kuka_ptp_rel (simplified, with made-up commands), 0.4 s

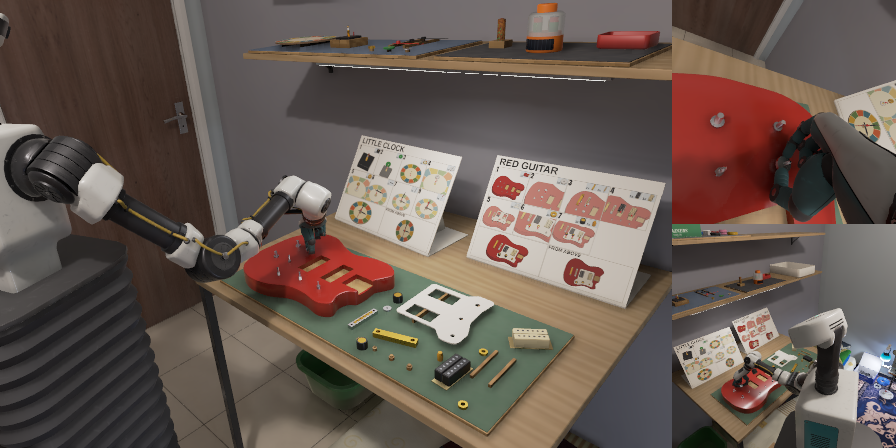R joints 31 26 76 49 -78 -42, 571 -339 833, -1 -1 -100, 80 60 -1, 6, tips 17 32 107, 18 61 108, 6 45 63, -10 42 56, -22 42 51. Torso joints 348. Base. Camera -558 -1007 1504, 81 42 -41, 42 -90 -8

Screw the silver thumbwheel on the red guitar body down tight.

PTP_REL {A1 -6.27, A2 -9.97, A3 8.57, A4 -37.79, A5 5.05, A6 48.42}
GRIP(0.0)
